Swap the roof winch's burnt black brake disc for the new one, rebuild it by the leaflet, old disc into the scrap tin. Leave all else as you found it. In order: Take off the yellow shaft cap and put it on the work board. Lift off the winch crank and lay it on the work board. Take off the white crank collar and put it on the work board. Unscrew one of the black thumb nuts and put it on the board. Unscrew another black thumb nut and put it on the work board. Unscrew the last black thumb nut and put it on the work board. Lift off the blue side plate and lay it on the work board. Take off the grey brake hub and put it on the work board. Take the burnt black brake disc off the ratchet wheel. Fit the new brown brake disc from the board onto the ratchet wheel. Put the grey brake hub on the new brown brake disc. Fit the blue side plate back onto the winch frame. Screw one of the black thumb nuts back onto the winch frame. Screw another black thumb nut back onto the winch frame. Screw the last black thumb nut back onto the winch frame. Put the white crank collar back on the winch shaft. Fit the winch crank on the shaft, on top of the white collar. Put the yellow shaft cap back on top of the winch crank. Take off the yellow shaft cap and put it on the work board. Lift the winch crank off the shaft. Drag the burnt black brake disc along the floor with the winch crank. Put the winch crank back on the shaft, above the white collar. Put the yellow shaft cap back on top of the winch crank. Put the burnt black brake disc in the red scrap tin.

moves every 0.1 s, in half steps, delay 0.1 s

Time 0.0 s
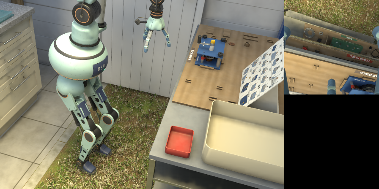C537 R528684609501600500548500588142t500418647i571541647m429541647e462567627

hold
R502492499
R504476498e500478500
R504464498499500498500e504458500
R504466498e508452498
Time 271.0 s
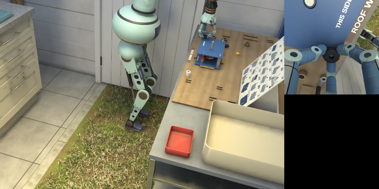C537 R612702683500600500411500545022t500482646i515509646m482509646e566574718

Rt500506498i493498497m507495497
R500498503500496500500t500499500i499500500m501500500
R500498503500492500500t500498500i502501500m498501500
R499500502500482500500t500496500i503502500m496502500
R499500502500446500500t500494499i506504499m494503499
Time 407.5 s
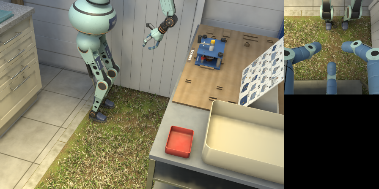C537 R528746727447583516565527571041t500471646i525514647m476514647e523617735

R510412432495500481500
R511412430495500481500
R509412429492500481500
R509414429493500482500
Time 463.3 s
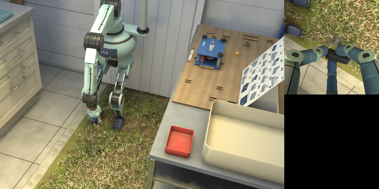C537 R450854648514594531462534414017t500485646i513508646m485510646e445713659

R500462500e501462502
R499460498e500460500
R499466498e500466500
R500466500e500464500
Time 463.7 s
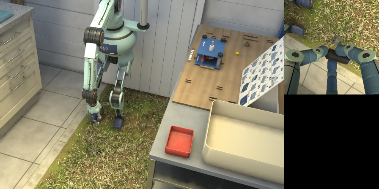C537 R449844648514594531462534414017t500485646i513508646m485510646e445705659

R500464500e502462499
R499458498e499458498
R499454498e499452496
R499454498e500450496
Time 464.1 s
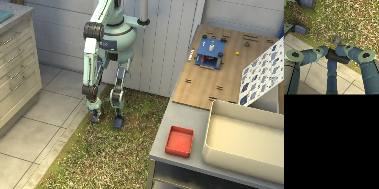C537 R449836648514594531462534414017t500485646i513508646m485510646e445697659

R499456498e500454494
R501462497e500460496
R502460499e500458494
R499454498e498448490
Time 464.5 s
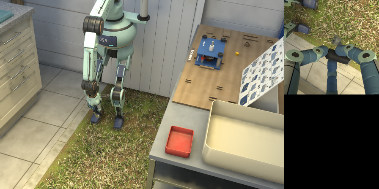C537 R449827647514594531462534414017t500485646i513508646m485510646e445687657

R499454498e498448488
R499456498e498452488
R500462500e497456486
R501472502e499464485
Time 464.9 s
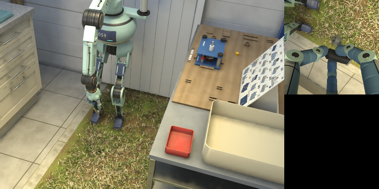C537 R449817647514594531462534414017t500485646i513508646m485510646e445677655

R501480504e498476488
R502488506
R503498514
hold
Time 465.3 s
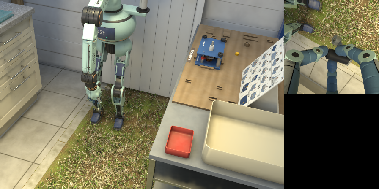C537 R450814648514594532462535414017t500485646i513508646m485510646e444671653

hold
Rt500510495
hold
R500496500500502500500t500511495i467491478m533487476
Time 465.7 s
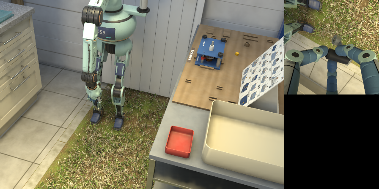C537 R450814648514594531462534414017t500485646i513508646m485510646e444671653

R493482505504512499500t500512494i466490476m534486474
R487466511509524495500m534487475
R482456515510532492500i467491478m533488476
R480448516512538491500i468491478
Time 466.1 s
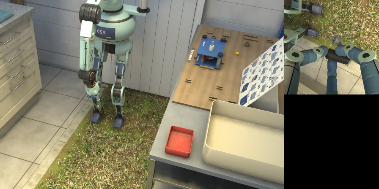C537 R448810650518593533455537419016t500485645i513508646m485510646e441668653

R480438516513544489500
R482432515512548487500i467491478
R482424513513552484500
R480416510513556482500
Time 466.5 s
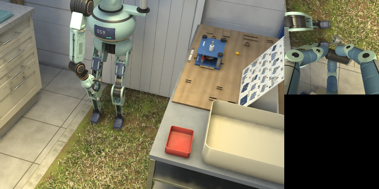C537 R445797653536588531436548440016t500485645i513508646m485510646e430658655

R481410505512558480500
R480404499511562479500
R476400494509564477500
R472396487503566475500
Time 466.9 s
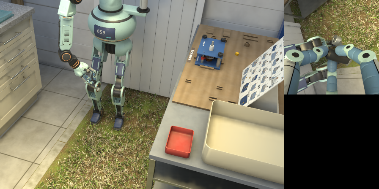C537 R441775654561578514424563481016t500485645i513508646m485510646e416644661

R466394483501566476500
R459392482499568475500
R452396482495564476500
R445396480494564479500
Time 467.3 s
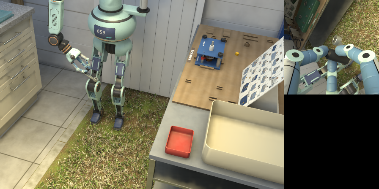C537 R433752650572566480436575517016t500485645i513508646m485510646e403627673

R440398482492562479500
R435404486488560481500
R428406491487558483500
R426408496486556486500
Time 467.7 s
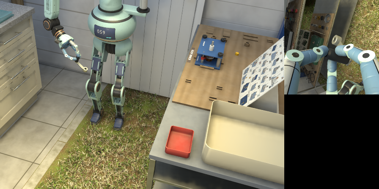C537 R419730645563553443460585536016t500485645i513508646m485510646e397613687

R424412503485554489500
R424416510485552489500
R425422516484550491500
R425424522483548496500
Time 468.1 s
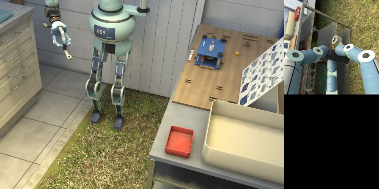C537 R404713645542543420481590538016t500485645i513508646m485510646e395600700

R429428527484546498500
R433432532486544497500
R437438537486542497500
R441442537487538499500i467492478
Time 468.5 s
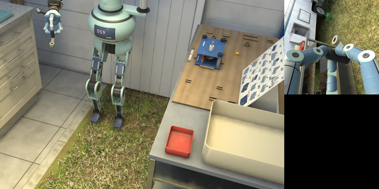C537 R385695652508531405497595531016t500485645i513508646m485510646e397591711

R448448537487534501500
R453452539488532502500
R459458539490528502500
R465462537490526502500
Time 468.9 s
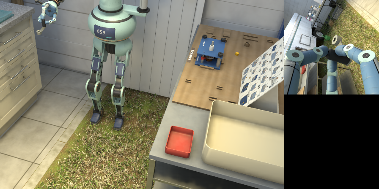C537 R374683660484523404504597522016t500485645i513508646m485510646e400584718

R472468532493522503500
R477472528494518502500m533488477
R487484516496510501500
hold
